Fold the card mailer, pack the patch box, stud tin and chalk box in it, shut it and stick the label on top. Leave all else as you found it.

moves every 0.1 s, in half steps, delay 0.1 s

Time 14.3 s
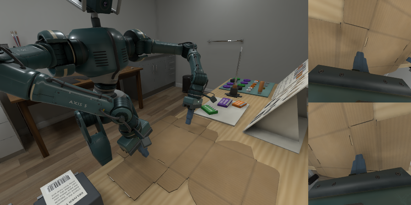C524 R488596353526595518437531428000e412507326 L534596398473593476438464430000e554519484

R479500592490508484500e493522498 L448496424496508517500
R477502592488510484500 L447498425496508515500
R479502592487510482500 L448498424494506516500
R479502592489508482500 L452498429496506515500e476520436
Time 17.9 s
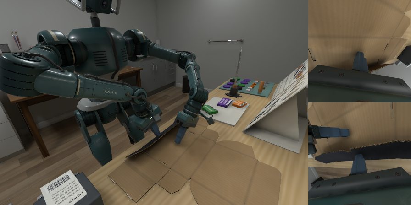C524 R501596379533593517437535431000e427513331 L519601373456585472441449437000e546530459

R494492501e500488500 L498512507505500503540
R481474515e493476496 L500486510504500501540
R467464525e486474493 L504458516504500499540
R452466532 L514434523502500500534
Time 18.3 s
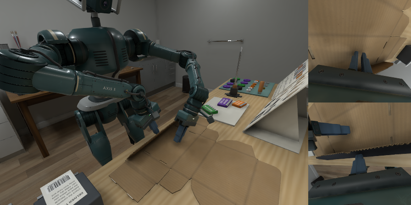C524 R498592381532593517437535431000e427511331 L519599374456586474441450436016e547529459

R444464530 L517418527500502500500
R443456510 L514428534497510497500
R451446485 L507444537491522490500e516464539
R461446460 L496466542483540480500e513470536
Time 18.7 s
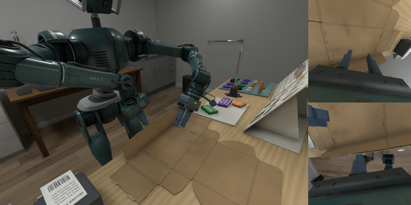C524 R487583385532593517437535431000e420506328 L522584380456586474437450441045e551522467

R471456439502500500500 L485484549477556473500e510482543
R484480419 L481496550473564467500e509488543
R498500406503500497500 L481498550471568466500e508490548
R502508401503500495500 L479498550471568466500e506492548
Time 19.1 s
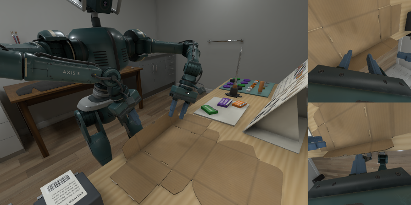C524 R482576370533593518437536431000e404501326 L519580390465590474410460482045e554517476

R502508401503500495500 L479498550471568466500e504494549
R503510403503500497500 L477498551471568466500e502492549
R509514403503500497500 L477500551471568466500e500490549
R519522409 L479498548471568466500e499492556
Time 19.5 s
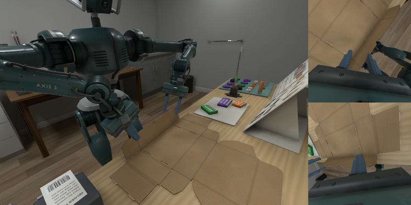C524 R482578349536591520438540432000e393504326 L514579401474591469408486536045e554515487

R529532415500500498500 L480498546473564467500
R540538418 L486498528483540480500
R545544421 L494500510494514493500
R547546423e563528503 L500500500
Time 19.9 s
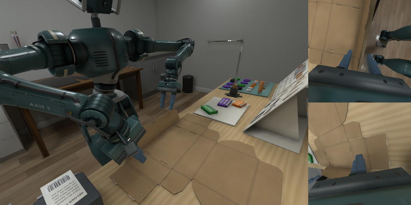C524 R489585330537591521438541433000e397509325 L510579409479590462427511567045e554514497

R545542429
R530526456500500498500
hold
hold
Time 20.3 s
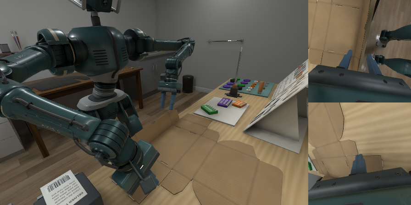C524 R496592318537590521438541433000e409515326 L511579409479590462427511567045e554514497

hold
L494520493500498500500
L488540486500496500485
L491546482
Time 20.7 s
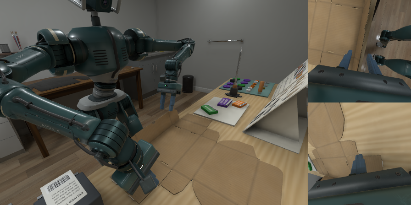C524 R496592318538590521439541433000e409515326 L510582408479590462426511566045e554514496

L497542478500498500500
L501538477
L501536479500500500470
L504520485
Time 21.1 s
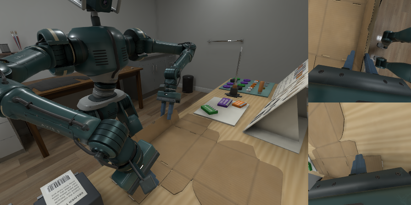C524 R496592318538590521439541433000e409515326 L509590403479590462425510565026e554520489

L504508493
L503500497
hold
hold
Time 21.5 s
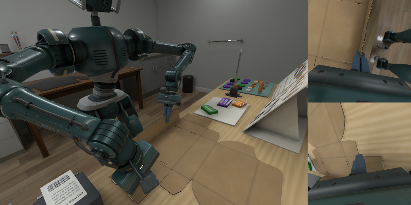C524 R496592318538590521439541433000e409515326 L510592402479590461425511565003e553521487

R515534492500498500500 L501498504497500503500
R527560485500496500500 L503494505494500508500
R522548488 L505490503490500511500
R510514498 L503488503490500509500
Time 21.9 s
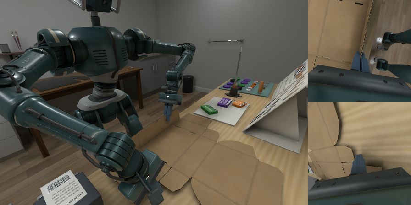C524 R500600316537590521440541431000e414520328 L510591402477588459425510565003e553521490

R515500519 L501492504
R529494536
R536480539505498495500
R532466538510498491500e508490500
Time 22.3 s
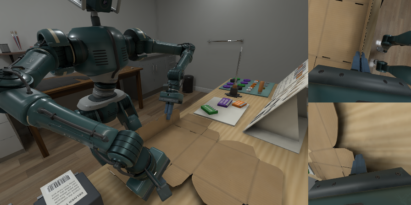C524 R504599321537590521440541431000e417521329 L511590403475586456425511565003e553521493

R531464542512500491500 L497502495501500498500
R536470547511500493500 L496506491503500495500
R540482546 L494510493506502492500
R540494546501500498500 L495510495507502494500
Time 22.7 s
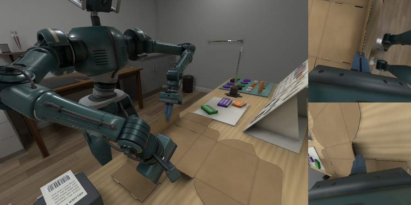C524 R511592329542586528443550435000e419519329 L510591402478588459424511564003e553521491

R538506544 L497508497507502496500
R536518545
R532528538e539510515
R529534534
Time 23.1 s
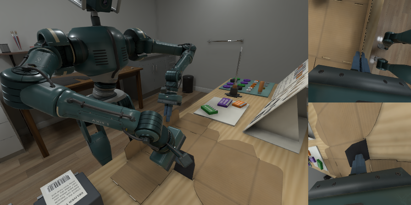C524 R519594339543586528443550435000e426520331 L510592402479590461424511565003e553521488

R526532529
R518526522 L498502500
R498494499
R477464475 L498502500
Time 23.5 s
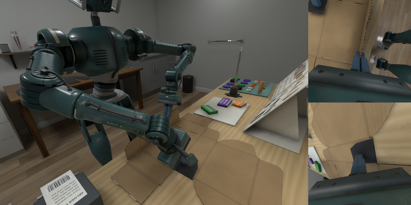C524 R524600344543586528443550435000e432523335 L510592402480590461424511564003e553521488

R467450457
R460450454500500500540
R454454456500500500540e454470478
R449454459500498500540e446468480
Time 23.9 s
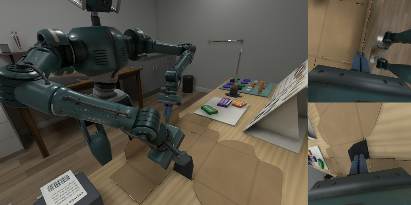C524 R516590335543586528443550435007e424519331 L510592402479590461425511565003e553521488

R439450480496490499540
R432450506490476494539
R422468535481454488500
R419490557471434484500e422484492
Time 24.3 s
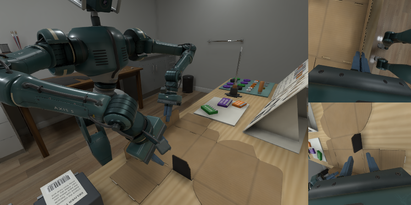C524 R502579333543586528453548426043e410512326 L510592402479590461425511565003e553521488

R418502569465424482500e429488497
R417506574464420480500e432494500 Le501494496
R417506572464418480500e435496504
R417506572464418480500
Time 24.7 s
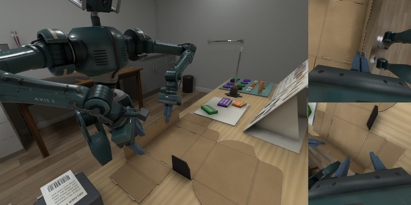C524 R485579348539588529509527404060e394510325 L510592402479590461425511565003e554521488

R419508571464420480500
R420508569467424481500
R432516558471436484500
R449530545479450489500
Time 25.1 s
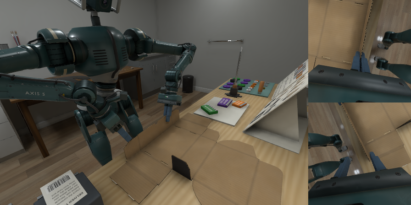C524 R467581363536590526562498422060e381510327 L510592402479590461425511565003e554521488

R473548525488472493500
R493560506e516516498
R508554490
R516542480
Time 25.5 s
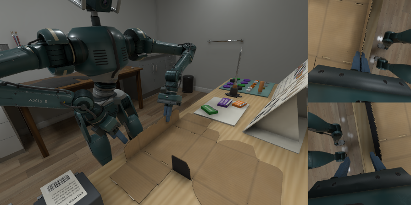C524 R463592367535590525575489435060e379513328 L510592402479590461425511565003e554521488

R527524467
R540508459
R554498468500500500500
R562498485
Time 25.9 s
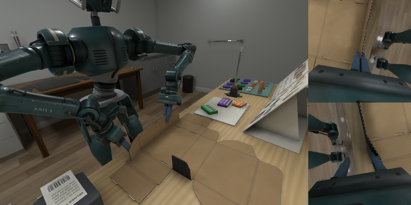C524 R469596360535590525575489435060e384515327 L510592402479590461425511565003e554521488

R563500505
R559500521500500500460
R548500538500500500460e562502499
R539498548500500500460
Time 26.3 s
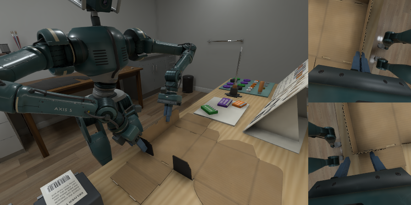C524 R481596362535590526575490435059e397516326 L510592402480590461424511565003e554521488

R527492551500500500460
R519488543500500500467
R511492526
hold
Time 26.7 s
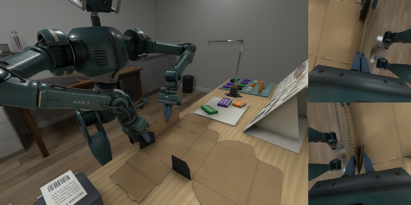C524 R488594372534590526575490435019e407516326 L510592402479590462425511565003e554521488

hold
hold
hold
R498500500500500500527
R501500504
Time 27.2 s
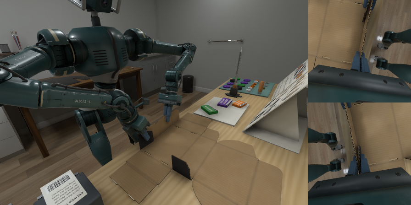C524 R488594372535590525575489435009e408516326 L510592402479590462425510565003e554521488

R504498509
R518496522
R529494534
R535494541
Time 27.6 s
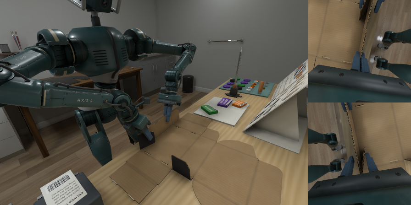C524 R489593375535590525575489435036e410517327 L510592402479590462425511565003e554521488

R532496539500500500464
R521496526
hold
hold
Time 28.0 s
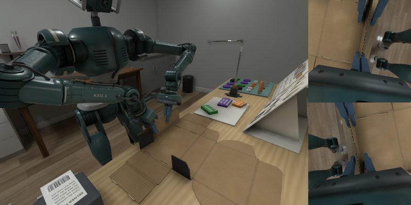C524 R496593382535590525575489435022e419518329 L510592402479590462425510565003e554521488

hold
hold
hold
hold
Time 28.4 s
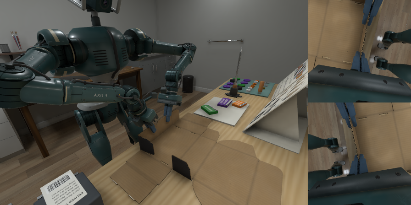C524 R496592382535590525575489435003e419518329 L510592402479590462425510565003e554521488

hold
hold
hold
hold
L500502500500502498540
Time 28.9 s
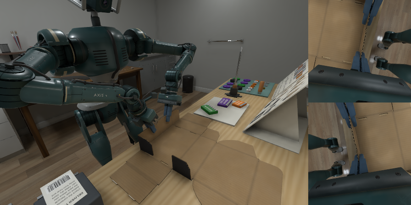C524 R496592382535590525575489435003e419518329 L510592402479590462425510565003e554521487

L500502500500502498540
R500500500 L498502500500500500540
L500500500500500500540
L500498500500500500538
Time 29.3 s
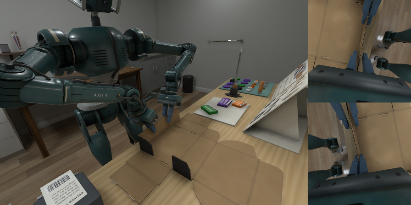C524 R496592382535590525575489435003e419518329 L510592402480590462425511565022e554521487

hold
hold
hold
hold
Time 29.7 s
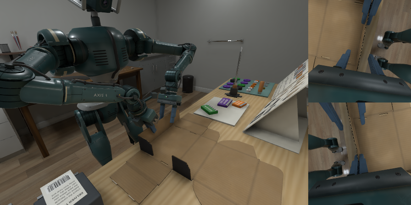C524 R496592382535590525575489435003e419518329 L510592402480590462425511565058e554521487

hold
L503484505
L513456518
L516442533
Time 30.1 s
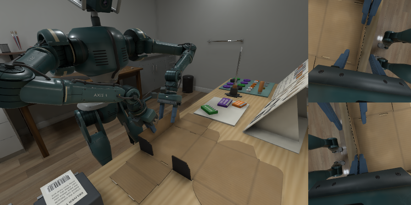C524 R496592382535590525575489435003e419518329 L510592402480590462425511565060e554520488

L512448549
L504466569
L500488591
L496510592
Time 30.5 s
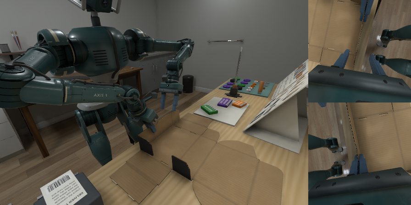C524 R496592382535590525575489435003e419518329 L513580413480590462425511565060e553515501

L495528571
L496544542e486504534
L498558517e499510502
L508558500
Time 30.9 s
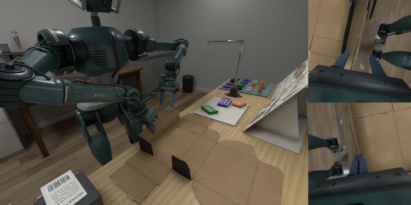C524 R496592382535590525575489435003e419518329 L512585428480590461425511565060e548515517

L520546491
L533528482
L542512471
L541502457
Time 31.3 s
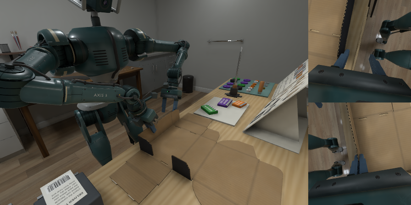C524 R496592382535590525575489435003e419518329 L516595426480590462425511565060e549517514

L532498445
L514498439
L495498437500500500500
L476500442500500500460
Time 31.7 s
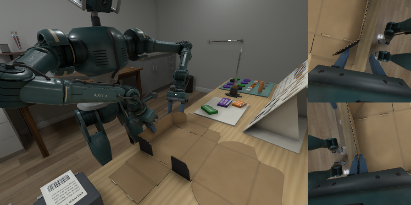C524 R496592382535590525574489434003e419518329 L522595416480590462425511565060e552518504

L459500450500500500460
L454496462500500500460
L456490470498500500463e502502458
L469490481
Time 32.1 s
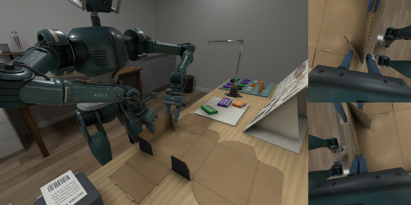C524 R496592382535590525575489434003e419518329 L515595405479590462425510565036e553521492

hold
L498498499
hold
L496500501500502500500
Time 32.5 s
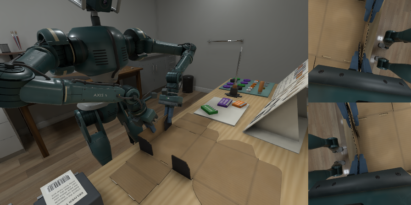C524 R496592383535590526575490435003e419518329 L511594402480590462425511565009e553521488

hold
L496500501500502500540
L496500501500502500540
L500500502500500500540
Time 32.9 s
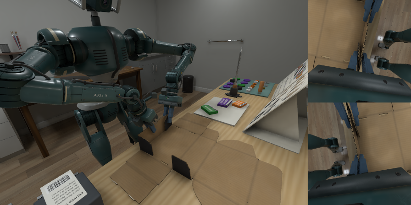C524 R496592382535590525575489435003e419518329 L511594402480590462425511565020e553521488

L500500502500500500536
hold
hold
hold
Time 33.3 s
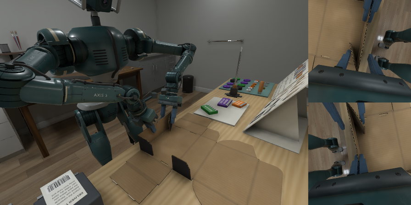C524 R496592382535590525575489435003e419518329 L511594403480590462425511565056e553521488

hold
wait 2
L512504507
L531510519
L546504530
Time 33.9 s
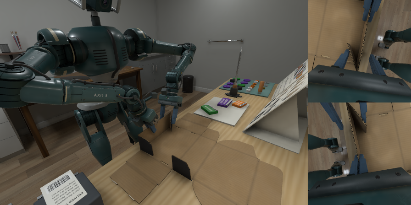C524 R496592382535590525575489435003e419518329 L511594403480590462425511565060e553521489

L551486533500500502500
L551464533
L551446533
L550440529502498501460
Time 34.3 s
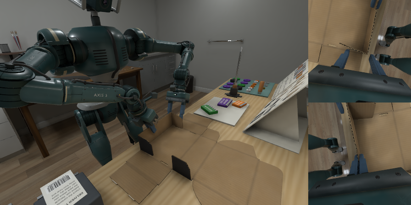C524 R496592382535590525575489435003e419518329 L522591410479590462425511565060e553517499

L549442525503492503460
L553460514505474511460
L557486496509448520460
L560508483513430528460e505494486
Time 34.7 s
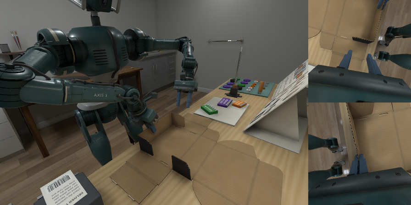C524 R496592382535590525575489435003e419518329 L533580415480590461419507558040e551512509

L561516479516420531500
L562514477516418533500
L562516477514418534500
L562516477514418532500
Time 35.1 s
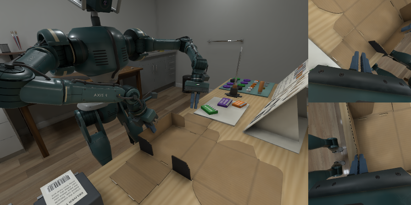C524 R496592382535590525575489435003e419518329 L547582410481590461402482505004e552512504

L562516477514418532500
R500498500503500497500 L560522475513424530500e507506459
R497494497509500494500 L553532475512436526500e506508455
R495488495512500491500 L546550470508454517500e504522448
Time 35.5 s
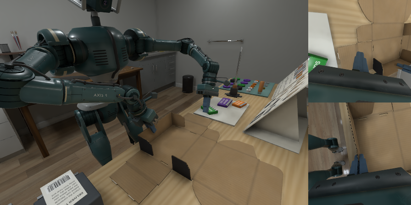C524 R496592382535590526575489435003e418518329 L560586405483590460423462448000e554514497

R495488495514500488500 L538574468504476507500e499540445
R497490497512500491500 L516566463500492502500e497534445
L488532458
L469496458496500501500
